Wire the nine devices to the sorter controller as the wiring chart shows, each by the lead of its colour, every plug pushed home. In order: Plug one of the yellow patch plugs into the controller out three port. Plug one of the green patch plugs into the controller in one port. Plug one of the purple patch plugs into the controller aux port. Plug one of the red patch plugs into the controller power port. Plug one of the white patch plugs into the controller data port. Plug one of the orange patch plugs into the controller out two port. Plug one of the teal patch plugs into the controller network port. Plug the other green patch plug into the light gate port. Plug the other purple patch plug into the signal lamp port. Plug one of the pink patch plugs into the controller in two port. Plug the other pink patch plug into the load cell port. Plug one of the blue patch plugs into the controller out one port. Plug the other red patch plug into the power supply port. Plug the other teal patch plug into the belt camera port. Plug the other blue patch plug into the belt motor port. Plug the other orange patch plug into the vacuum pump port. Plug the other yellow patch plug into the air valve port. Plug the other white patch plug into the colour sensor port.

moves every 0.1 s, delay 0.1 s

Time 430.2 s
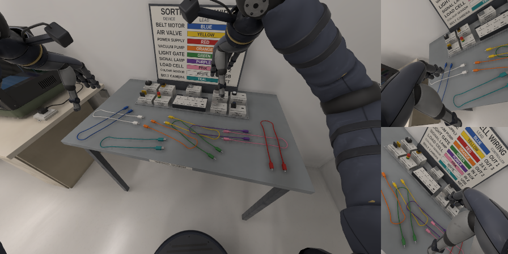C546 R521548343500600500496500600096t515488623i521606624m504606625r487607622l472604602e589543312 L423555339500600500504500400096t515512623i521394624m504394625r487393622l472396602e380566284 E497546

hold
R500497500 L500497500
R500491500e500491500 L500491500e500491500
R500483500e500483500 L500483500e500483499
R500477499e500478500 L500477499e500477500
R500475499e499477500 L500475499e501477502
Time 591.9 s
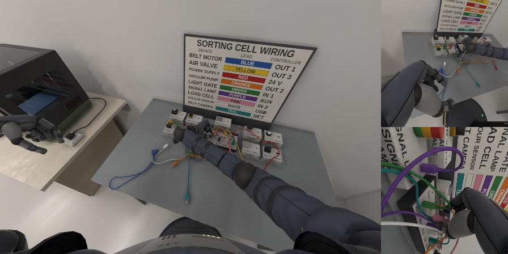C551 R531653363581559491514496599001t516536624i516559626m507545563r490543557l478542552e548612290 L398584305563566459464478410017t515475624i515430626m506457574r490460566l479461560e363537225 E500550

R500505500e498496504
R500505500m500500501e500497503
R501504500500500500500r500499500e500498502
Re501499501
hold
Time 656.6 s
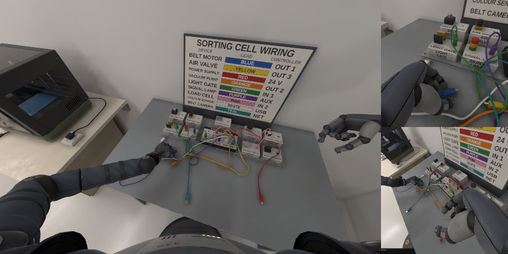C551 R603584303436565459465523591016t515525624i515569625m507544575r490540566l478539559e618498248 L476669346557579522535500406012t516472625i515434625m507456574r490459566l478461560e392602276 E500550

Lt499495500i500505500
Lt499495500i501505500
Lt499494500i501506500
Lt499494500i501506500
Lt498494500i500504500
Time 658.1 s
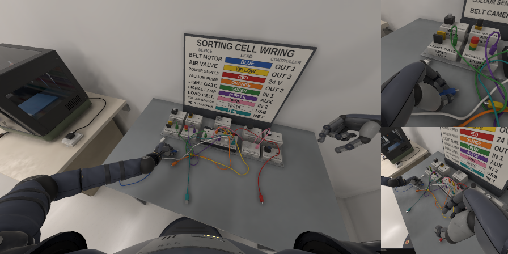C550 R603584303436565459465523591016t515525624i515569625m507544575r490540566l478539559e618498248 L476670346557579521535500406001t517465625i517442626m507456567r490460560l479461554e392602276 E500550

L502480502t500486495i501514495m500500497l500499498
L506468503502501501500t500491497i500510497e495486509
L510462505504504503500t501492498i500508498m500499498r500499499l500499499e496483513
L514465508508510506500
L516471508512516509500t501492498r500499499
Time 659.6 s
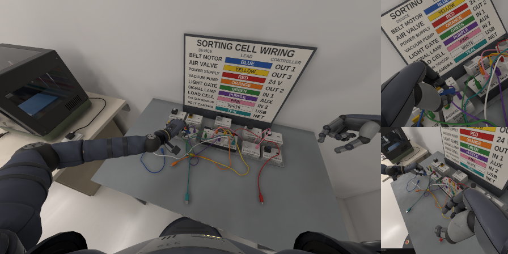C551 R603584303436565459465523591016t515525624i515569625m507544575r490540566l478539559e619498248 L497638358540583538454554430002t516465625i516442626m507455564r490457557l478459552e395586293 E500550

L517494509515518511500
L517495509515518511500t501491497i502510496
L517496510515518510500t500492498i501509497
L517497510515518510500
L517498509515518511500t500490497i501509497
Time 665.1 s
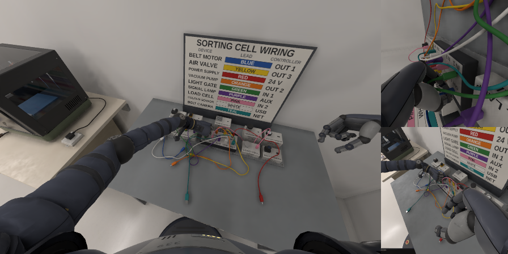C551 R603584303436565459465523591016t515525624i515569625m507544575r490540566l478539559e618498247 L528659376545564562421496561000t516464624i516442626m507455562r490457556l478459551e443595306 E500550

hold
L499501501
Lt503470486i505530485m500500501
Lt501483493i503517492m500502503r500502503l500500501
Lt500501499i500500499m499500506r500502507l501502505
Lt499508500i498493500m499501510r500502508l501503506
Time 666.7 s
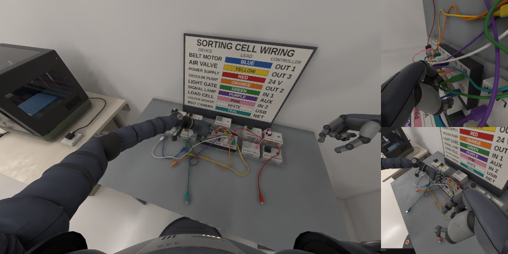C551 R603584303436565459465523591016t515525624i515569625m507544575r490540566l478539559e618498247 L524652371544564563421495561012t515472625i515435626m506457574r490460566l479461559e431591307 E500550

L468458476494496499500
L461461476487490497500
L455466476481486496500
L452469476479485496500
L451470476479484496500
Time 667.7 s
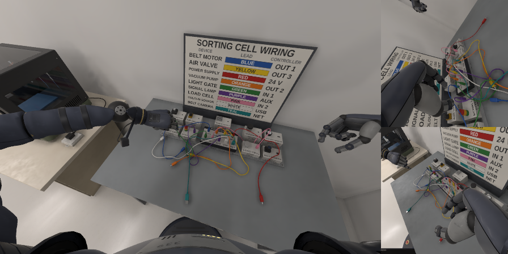C551 R603584303436565459465523591016t515525624i515569625m507544575r490540566l478539559e618498248 L477616343531589535405528513016t514475625i515432626m506457574r490460566l479461559e379557287 E500550

L449477477478484496500
L449478477478484496500
L450479478478483496500
L450480478478483496500
L451480478478484496500
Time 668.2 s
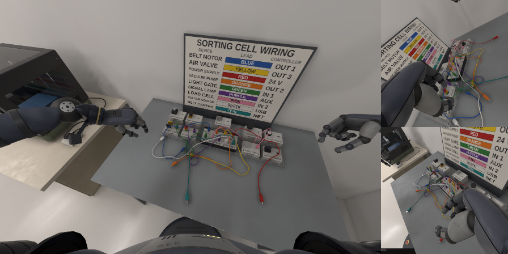C551 R603584303436565459465523591016t515525624i515569625m507544575r490540566l478539559e619498248 L449604329531595507410532469016t514475625i515432626m506457574r490460566l479461559e365551260 E500550

L451481479478484496500
L452482480478484496500
L453483480479484496500
L454483481479483496500
L455484481478483496500
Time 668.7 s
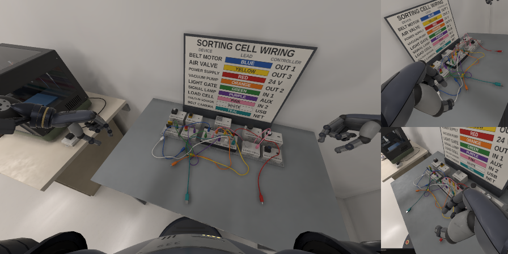C551 R603584303436565459465523591016t515525624i515569625m507544575r490540566l478539559e619498248 L424594317541589481428518433016t514475625i515432626m506457574r490460566l479461559e361552237 E500550

L457486482478484496500
L460487483478484495500
L468490487481486496500e502502489
L481494493487491498500e501503495
L490497497491494499500
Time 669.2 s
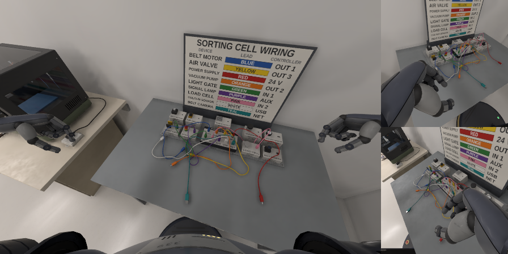C551 R603584303436565459465523591016t515525624i515569625m507544575r490540566l478539559e619498248 L403586306556574463453492412016t514475625i515432626m506457574r490460566l479461559e362553225 E500550

L493498498493495499500
L493498497493495499500
Re500500501 L492498497493495498500e500487498
Re500500502 L494499497494496499500e500480499
L498500499497498500500e500489501
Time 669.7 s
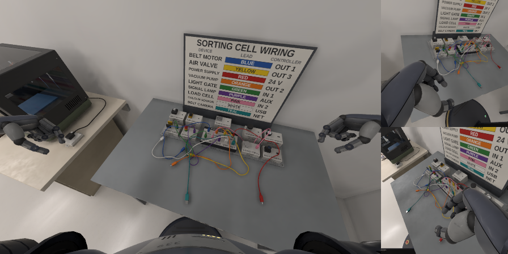C551 R603584303436565459465523591016t515525624i515569625m507544575r490540566l478539559e618498248 L398585305563567459462480410016t514475625i515432626m506457574r490460566l479461559e362551224 E500550

L500499501499499500500e500498501
Le500499500
hold
hold
hold
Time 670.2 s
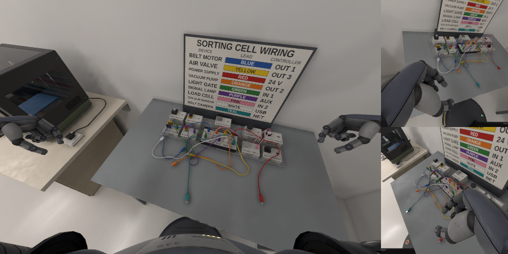C551 R603584303436565459465523591016t515525624i515569625m507544575r490540566l478539559e618498248 L398585304564565459464477409016t514475625i515432626m506457574r490460566l479461559e362548224 E500550

R501501498
R504503495501499501500e505505492
R507505490502499501500e510511487
R510508486502498502500e513514483
R510512482503496503500e517519481 L500499499
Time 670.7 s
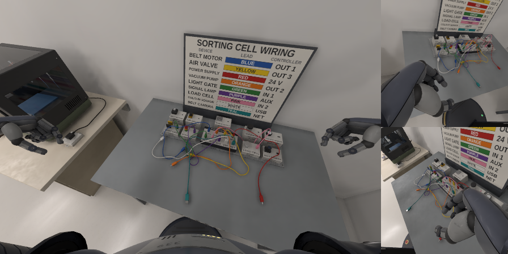C551 R606585300435565460464521591016t515525624i515569625m507544575r490540566l478539559e621500245 L398585304564565458464477409016t514475625i515432626m506457574r490460566l479461559e362548224 E500550

R509518479503495503500e519525478
R507524478503494504500e520532478
R503529479504492504500e520538480
R498533481504489504500e520543484
R492537484504487505500e518547489
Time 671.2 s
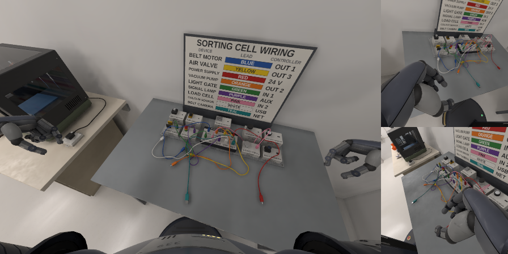C551 R609598288436563456452511587016t515525624i515569625m507544575r490540566l478539559e631515233 L398585304564565459464477409016t514475625i515432626m506457574r490460566l479461559e362548224 E500550

R486540488505484505500e515550495
R480541493505482504500e512552503
R476539498505480503500e509553511
R474537503506478502500e505549520
R472534508507477500500
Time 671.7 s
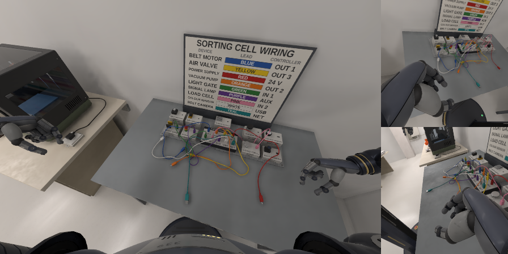C550 R599620283448563442425499566016t515525624i515569625m507544575r490540566l478539559e638544233 L398585304564565459464477409016t514475625i515432626m506457574r490460566l479461559e362548224 E500550

R473530511507477499500
R475524515508478498500e495530532
R478519516508479497500e493521533
R481515518508480496500e492515533
R484512516507483495500e491513530
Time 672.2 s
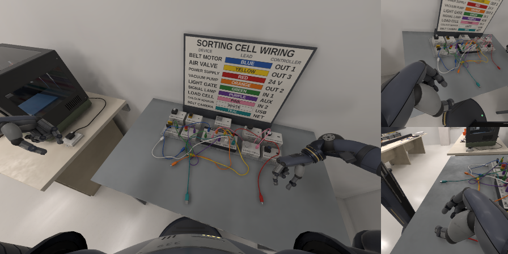C551 R587634291476573436405495529016t515525624i515569625m507544575r490540566l478539559e637563249 L398585304564565459464477409016t514475625i515432626m506457574r490460566l479461559e362548224 E500550

R488508514506486496500e492508523
R491505511505489497500e494504517
R495503507503493497500e496502512
R498501503502496498500
R499500501501499500500
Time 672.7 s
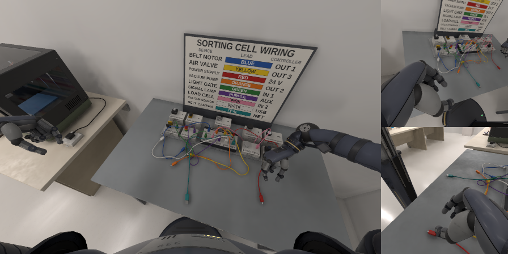C551 R583638297495579439400500508016t515525624i515569625m507544575r490540566l478539559e633567261 L398585304564565459464477409016t514475625i515432626m506457574r490460566l479461559e362548224 E500550

hold
hold
hold
R500503500
R500519498
R500537495
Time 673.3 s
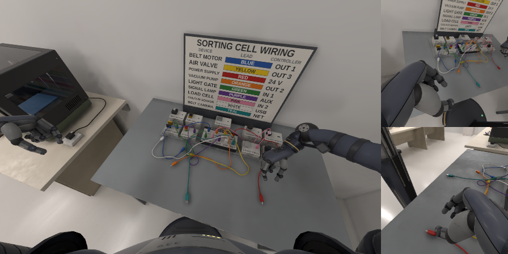C551 R582640297495579440400500508016t515525624i515569625m507544575r490540566l478539559e633567262 L398584304564565459464477409016t514475625i515432626m506457574r490460566l479461559e362548224 E500550

R500543493
R500539492
R500531491
R499523492
R500512496
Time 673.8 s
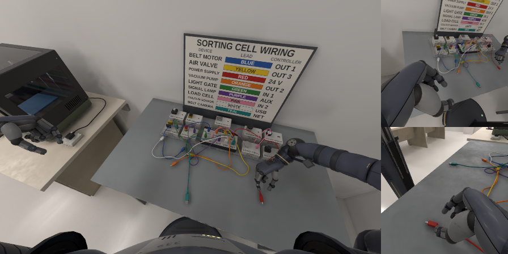C551 R582660293495579439400500508016t515525624i515569625m507544575r490540566l478539559e629575264 L398584304564565459464477409016t514475625i515432626m506457574r490460566l479461559e362548224 E500550

R500504499
hold
hold
R500508496499500499500
R500516492499501499500
R499517491
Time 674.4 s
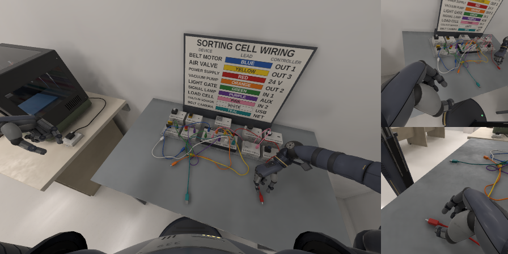C551 R582663292495579439400500508016t515525624i515569625m507544575r490540566l478539559e629577265 L398584304564565459464477409016t514475625i515432626m506457574r490460566l479461559e362548224 E500550

R499513492
R500509494
R500505497
R500502499
R500501499
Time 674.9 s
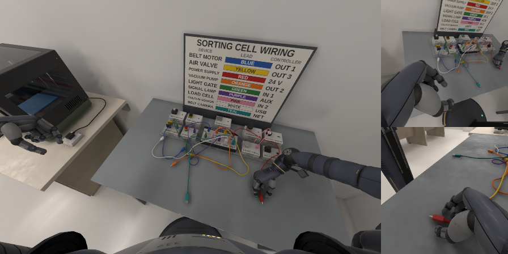C551 R582670288495579439400501509016t515525624i515569625m507544575r490540566l478539559e628580264 L398584304564565459464477409016t514475625i515432626m506457574r490460566l479461559e362548224 E500550

Rt500505500i500495500
hold
Rt500506500i500495500
Rt499505500i500494500
Rt499505500i500494500
Rt499505500i500494500
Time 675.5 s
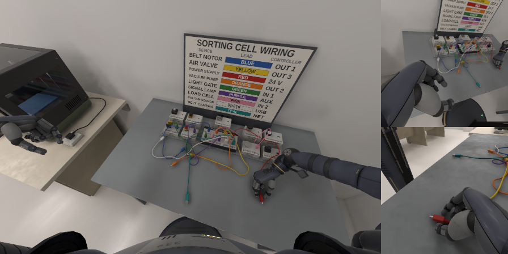C551 R582670288495579439400501509008t516530625i516564626m507544575r490540566l478539559e628580264 L398585304564565459464477409016t514475625i515432626m506457574r490460566l479461559e362548224 E500550

Rt499505500i500493500
Rt499506500i501493500
Rt500504498i501495498m500500499
Rt500510496i502490495m500500497r500501498l501500498
Rt501516494i503484493r500500497
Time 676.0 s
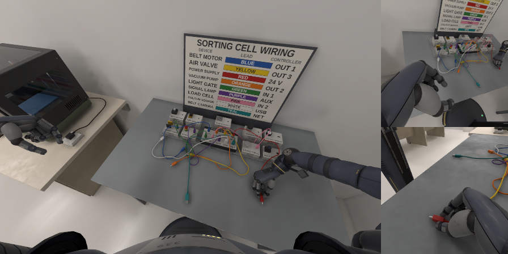C551 R582670288495579439400501509002t516534626i516558627m507544574r490540566l478539559e628580264 L398585304564565459464477409016t514475625i515432626m506457574r490460566l479461559e362548224 E500550

Rt500515495i502487495m500500497l501500497
Rt500513496i502489496m500500497r500500497
Rt500514495i502487495m500500497r500500497l501500498
Rt500515495i502486495m500500497l500500498
Rt501514495i502487495m500500497r500500497l500500498
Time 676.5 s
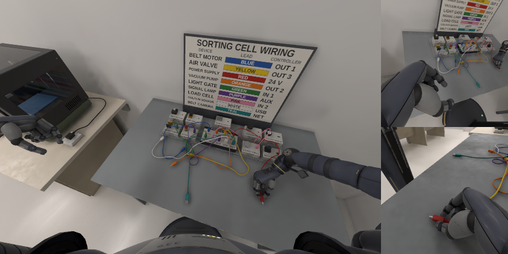C551 R582670288495579439400501509001t516535624i516558625m507544570r490540562l479539556e628580264 L398584304564565459464477409016t514475625i515432626m506457574r490460566l479461559e362548224 E500550

Rt500508497i501492497m500500497l500500498
R500495501t500511497i502489497m500500497r500501497l500501498
R499485502t500507498i501493498m500500497l500501498
R499474507
R498466513501500501500r500501499l500501499
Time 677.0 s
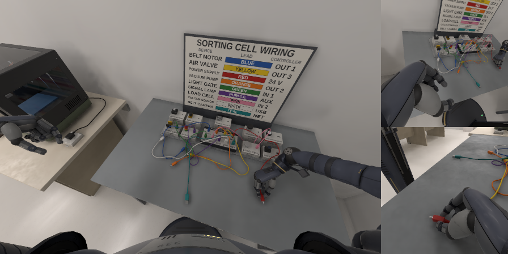C551 R582667288495579439400501509001t515535624i516558626m507544565r490541558l478540553e629579264 L398584304564565459464477409016t514475625i515432626m506457574r490460566l479461559e362548224 E500550

R495461522506499502500r500502499
R492459532514497502500
R490461540520495503500
R490465544523495504500
R490470547524495504500
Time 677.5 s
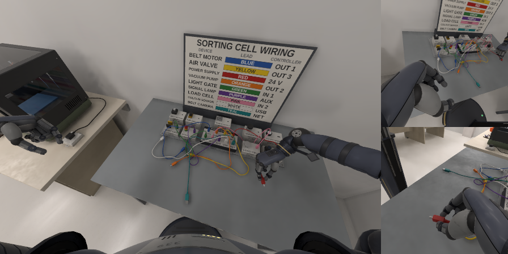C551 R579647303495589455400496504002t515534624i516558626m507544564r490542557l478541552e632570263 L398584304564565459464477409016t514475625i515432626m506457574r490460566l479461559e362548224 E500550

R489475548524494504500t501507498
R488480549525494504500e495496514
R488483550525494504500
R489486551525494504500t501508498i501492497
R489489552525495505500i501493498
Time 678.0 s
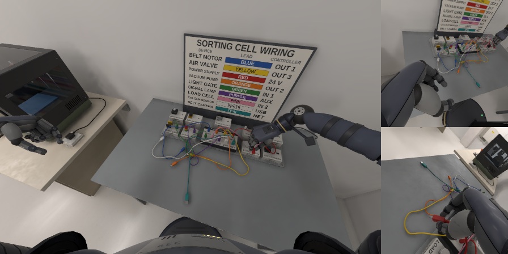C551 R573634332491600499401491490002t516534624i516558626m507544564r490542557l478541552e630568269 L398585304564565459464477409016t514475625i515432626m506457574r490460566l479461559e362548224 E500550

R488491553525495505500i501492498
R488494553526494504500t501510497i502491497m500501499
R488498554526494504500t501511497i502488496
R488502554525495504500t500513496i502487495r500501499l500500499
R488507553525495504500t500514495i502486494
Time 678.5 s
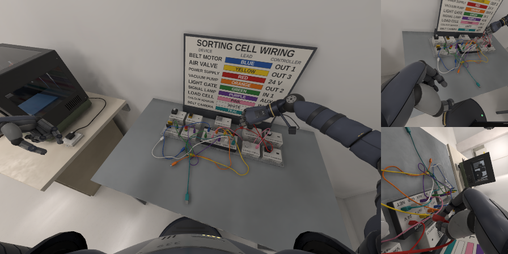C551 R566629363480588544404491474002t517535624i516558626m507545564r490542557l478541552e622574279 L398585304564565459464477409016t514475625i515432626m506457574r490460566l479461559e362548224 E500550

R489512551526494504500t500516495i503484494m500500499
R492521540522495503500
R495532523515497502500
R498536510508499501500
R499531502
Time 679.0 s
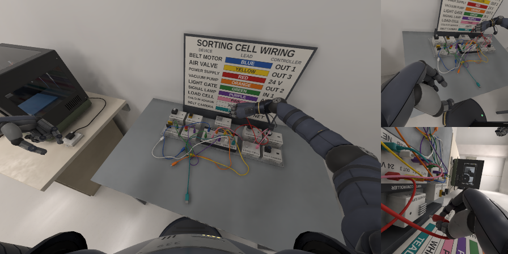C551 R561637388470562572407498463001t517535624i516558626m507545563r490543556l478541551e607587289 L398585304564565459464477409016t514475625i515432626m506457574r490460566l479461559e362548224 E500550

R500520499501500500500t500514496i502485495
R500509499t500512496i502487495
Rt499507498i500492498
Ri501492497m500500501
Rr500499501l501500501
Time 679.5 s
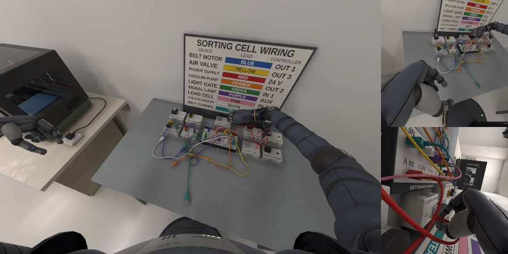C551 R560647389469560574407499463002t516535625i516558626m507545563r490543556l478541551e602592290 L398585304564565459464477409016t514475625i515432626m506457574r490460566l479461559e362548224 E500550

R500501500500500499500
R500503500499500498500
R499504500498500498500
R499504500
R500504500
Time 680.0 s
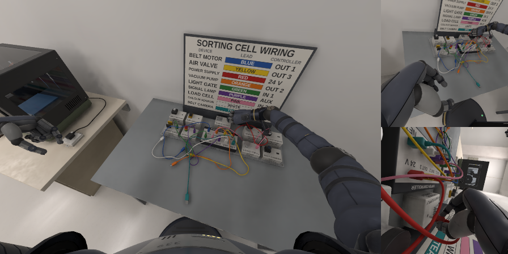C551 R560648389471562573407500463002t516535625i516558626m507545563r490542557l479541552e602591291 L398585304564565459464477409016t514475625i515432626m506457574r490460566l479461559e362548224 E500550

R500504499
R500503499
R500502500
hold
hold
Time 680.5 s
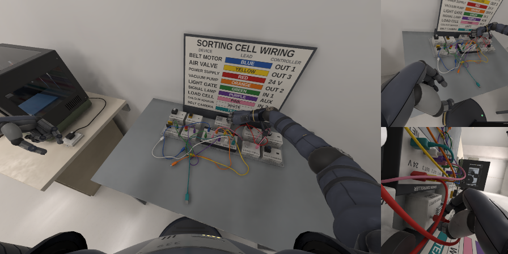C550 R560649389471562573407501463002t515535625i516559626m507545563r490542557l479541552e601592292 L398585304564565459464477409016t514475625i515432626m506457574r490460566l479461559e362548224 E500550

Rt502508498m500499501
R501501500t503513496i502486496l500500501
Rt503520492i503479492
R502502501t504526489i505473488l500501500
R502505501t504529487i506471486m500501499l500500499
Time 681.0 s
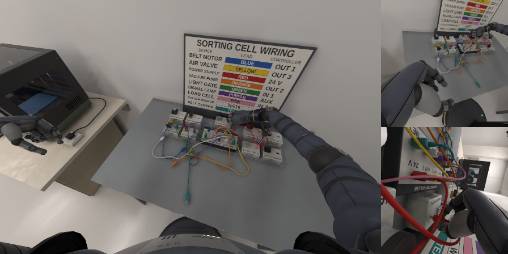C550 R560649389471562573407501463001t516535624i516558626m507544564r490542557l478541552e601592292 L398585304564565459464477409016t514475625i515432626m506457574r490460566l479461559e362548224 E500550

R502508501t504531485i507468483r499501499
R503510501l500500499
R503511502
R503512502
R504511503
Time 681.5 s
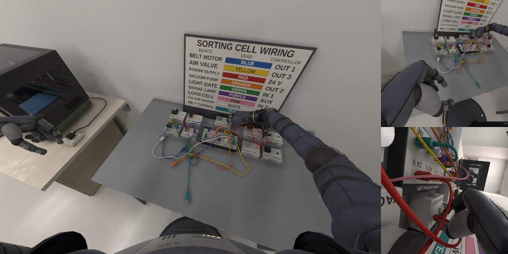C550 R561651390470561573407500462000t515537624i516558626m507545563r490543556l478542551e599593293 L398585304564565459464478409016t514475625i515432626m506457574r490460566l479461559e362548225 E500550

hold
R504507502t505528487m500500499
R501503501
R500502500
hold
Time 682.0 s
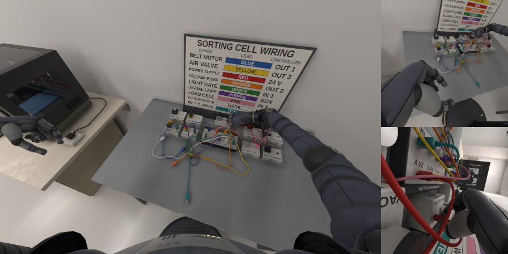C550 R561652390470561573407500462000t515538624i516559626m507545563r489543556l478542551e599593293 L398585304564565459464477409016t514475625i515432626m506457574r490460566l479461559e363548224 E500550

hold
hold
hold
R500501501500500500500
hold
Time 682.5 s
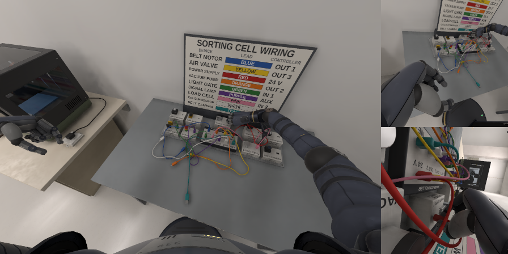C550 R561651389471562573407500463000t516537624i516559626m507545563r489543556l478542551e599593293 L398585304564565459464477409016t514475625i515432626m506457574r490460566l479461559e362548224 E500550

hold
R501501500
Rt502518493i504479492
Rt500503499i500496499
Rt500499500i499501500
Rt500497500i498502500
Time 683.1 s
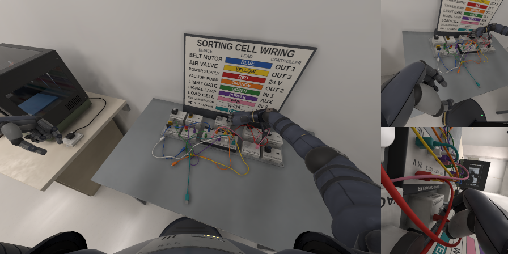C550 R561651389471562573407500463000t516537624i518559626m507545563r489543556l478542551e600593292 L398585304564565459464477409016t514475625i515432626m506457574r490460566l479461559e362548224 E500550

R500501501t500497500i499503500
Rt500494500i499505499m500500502r500499501l500499501
Rt499494500r500500503l500500503
Ri500503499m499499507r500499504l500499504
Rm499497506r500499503l502497504
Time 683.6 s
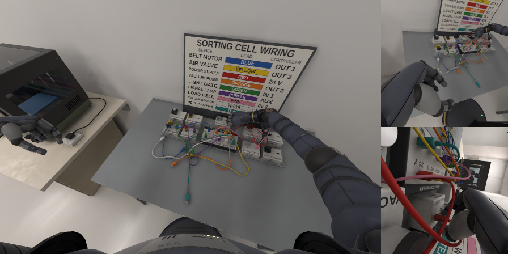C551 R561652389471562573407500463009t515531624i515565626m507545564r490542557l478541552e599593292 L398585304564565459464477409016t514475625i515432626m506457574r490460566l479461559e362548224 E500550

Rm499499507r501497504l501498505
R501498498i500499500m500501504r500498504
R503492493m500501504
R505485487r500500502l501500502
R508478481r500500502
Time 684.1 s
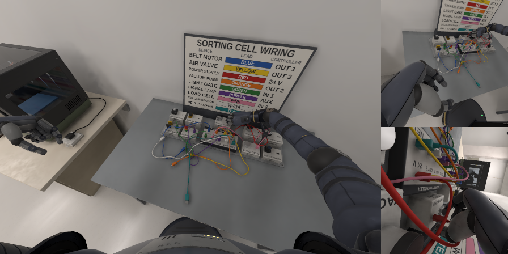C551 R561650388471562573407500463011t515529624i515566625m506544572r490540564l478539558e602592290 L398585304564565459464477409016t514475625i515432626m506457574r490460566l479461559e362548224 E500550

R507473476499500501500t500495500i500505500m500500501r500500502
R501469470497500500500
R491471467493501499500i500504500
R479480465484503498500
R471490465478505497500
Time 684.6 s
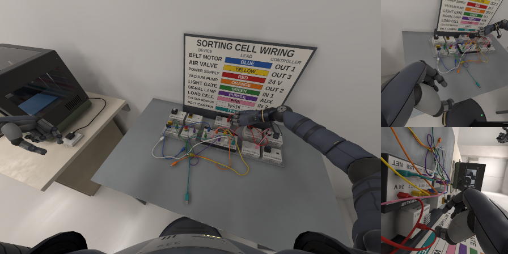C551 R562636374472566570407499464018t515524624i515570625m506544574r490540566l479539560e618584278 L398585304564565459464477409016t514475625i515432626m506457574r490460566l479461559e362548224 E500550

R468496465476506496500
R467499465475505496500
R468501465475505497500
R467504465475506497500
R467506465475506496500
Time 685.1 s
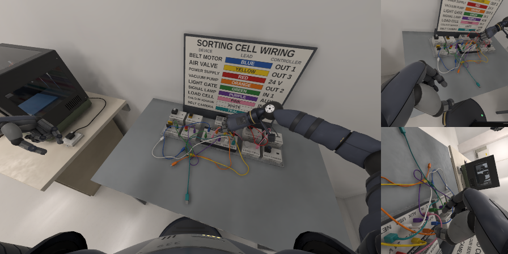C551 R545634353483591537403492475018t515524624i515570625m506544574r490540566l479539560e620575281 L398585304564565459464477409016t514475625i515432626m506457574r490460566l479461559e362548224 E500550

R467506465475505496500
R466508465475505496500
R465510465475506496500
R465512464475506496500
R466514463475506496500
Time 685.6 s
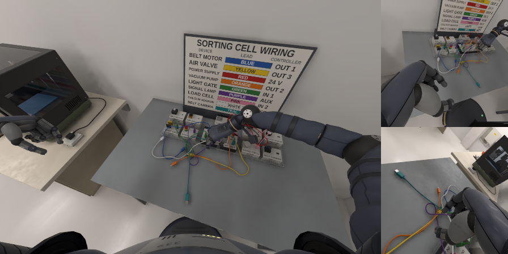C551 R526639332492599492401491490018t515524624i515570625m506544574r490540566l479539560e612576291 L398585304564565459464477409016t514475625i515432626m506457574r490460566l479461559e362548224 E500550

R466516462476506496500
R465519461476505497500
R466522461477505497500
R468524462481505497500
R473524466488503498500
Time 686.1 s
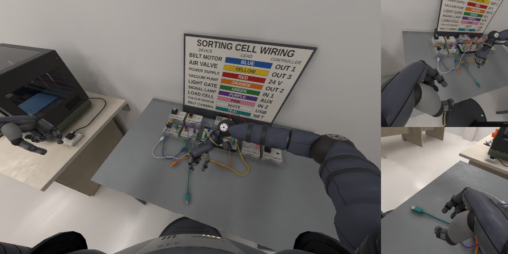C551 R507648309496586448400497504018t515524624i515570625m506544574r490540566l479539560e598585297 L398585304564565459464477409016t514475625i515432626m506457574r490460566l479461559e362548224 E500550

R480524471494501499500
R487523479498501500500
R493518487
R498509494
hold
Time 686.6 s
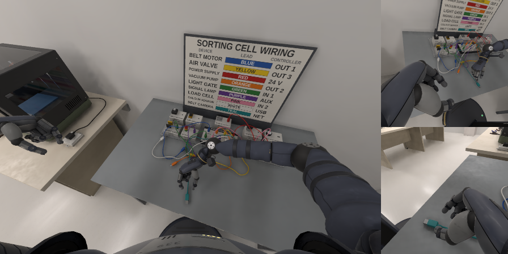C551 R497660295495579438400500507018t515524624i515570625m506544574r490540566l479539560e591595296 L398585304564565459464477409016t514475625i515432626m506457574r490460566l479461559e362548224 E500550

R500500500
hold
R500504498
R501513494502500500500
R501520491502501500500
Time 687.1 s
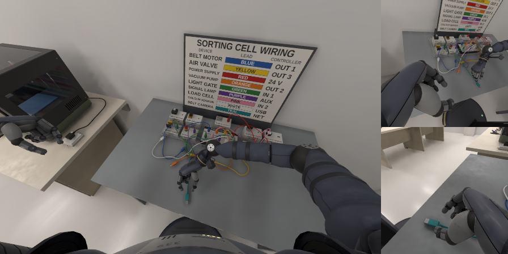C551 R497663294495579439400499507018t515524624i515570625m506544574r490540566l479539560e591595296 L398585304564565459464477409016t514475625i515432626m506457574r490460566l479461559e362548224 E500550

R500518491
R499512493
R500508495
R500504497
R500502499
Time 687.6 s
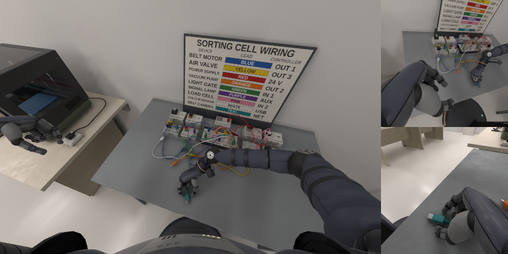C551 R497670290495580440400499508018t516524624i515570625m506544574r490540566l479539560e590599293 L398585304564565459464477409016t514475625i515432626m506457574r490460566l479461559e362548224 E500550

Rt499499501
Rt499504501i500495500
hold
Rt499505500i500495500
Rt499507499i500495500
Rt498507499i500495500
